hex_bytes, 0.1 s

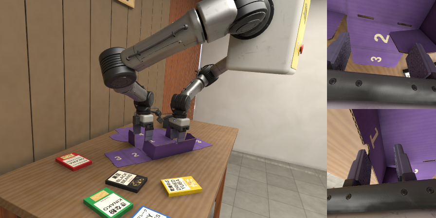R 93 335 944, 0 100 0, -60 0 80, 40. L -74 330 936, 1 100 -1, 60 -2 -80, 93. Base. Camera 424, 2 21 98, 100 -8 0

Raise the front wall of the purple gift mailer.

7EF8097398437D6804FFF7FE7FD7F2800800800015800800800
